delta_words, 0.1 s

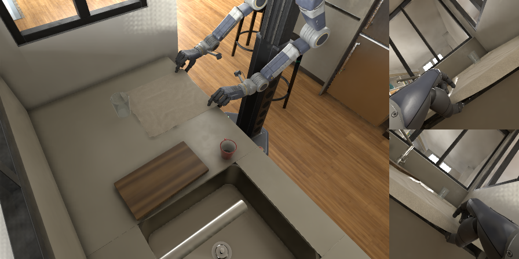R -56 843 1008, -54 67 -50, -49 -74 -46, 26, tips 15 18 124, 15 75 125, 6 43 75, -10 40 66, -21 39 59. L 98 843 783, -65 66 -36, 58 75 32, 24, tips 15 -20 124, 15 -75 125, 6 -44 73, -10 -40 66, -21 -39 59. Camera 1795, 1 79 61, 100 -2 0

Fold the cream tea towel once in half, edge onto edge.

R right 2 up 3 away 3 close 9t501505499i500495499m500500498r500501499l500500500 L right 3 up 2 away 1 close 4t500498500i500503500m500500501r500500500l500500500
